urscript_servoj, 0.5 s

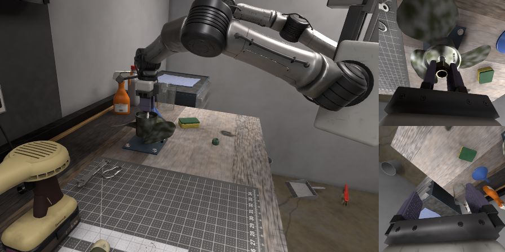R joints 116 -1 -102 49 -63 98 -131, 613 22 379, 0 0 -100, 0 100 0, 94. L joints -59 129 37 80 116 -67 -130, 570 463 160, 0 0 -100, 58 -81 0, 26. Torso joints 380. Camera -117 933 438, 64 -66 -38, -69 -72 9
servoj([2.0159, -0.0098, -1.7793, 0.8546, -1.0991, 1.7100, -2.2909]) # right
rq_move(0) # right
servoj([-1.0287, 2.2505, 0.6419, 1.3933, 2.0181, -1.1780, -2.2652]) # left
rq_move(184) # left
set_torso([0.380])

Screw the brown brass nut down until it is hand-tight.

servoj([-1.0453, 2.2397, 0.6739, 1.3898, 1.9976, -1.1944, -2.5149]) # left
rq_move(157) # left
